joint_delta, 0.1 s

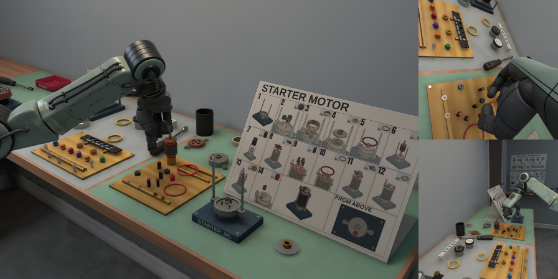R joints -20 18 99 29 -105 -70, 517 259 103, 10 -11 -99, -16 98 -13, 5, tips 23 39 129, 24 74 130, 8 52 89, -13 48 80. Torso joints 745. Base. Camera 764 -689 580, -10 90 -42, 99 11 -1

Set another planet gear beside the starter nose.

R465456515495538502499t500500500i500500500m500500500r500500500 B500500500
